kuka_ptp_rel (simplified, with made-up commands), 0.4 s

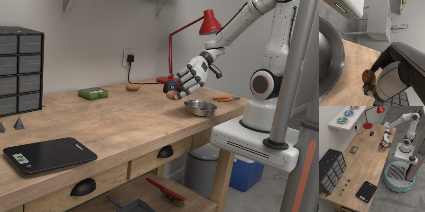R joints 14 -6 143 -97 -88 9, 393 141 96, 53 50 -69, -69 72 -1, 18, tips 21 38 176, 22 92 178, 9 64 90, -15 60 80, -31 59 72. Torso joints 502. Camera -405 1377 473, 55 -78 -28, -79 -60 12

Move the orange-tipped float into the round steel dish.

PTP_REL {A1 16.72, A2 0.50, A3 -0.12, A4 -5.89, A5 -10.94, A6 -3.18}
GRIP(3.4)
